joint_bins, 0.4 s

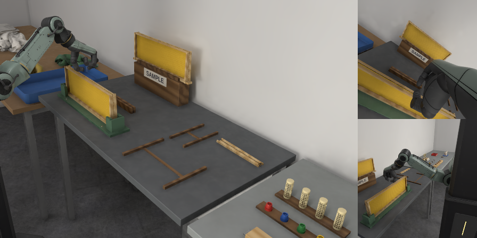R joints -104 12 110 -18 -86 25, -9 554 212, 0 6 -100, 27 96 5, 5, tips 22 39 129, 24 73 131, 8 53 80, -13 50 71. Torso joints 821. Base. Camera 1278 -399 779, -55 70 -46, 77 63 4

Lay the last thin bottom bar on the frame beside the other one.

122 131 164 125 90 120 62 127 118 130 126 139 129 128 128 131 128 128 131 128 128 128 128
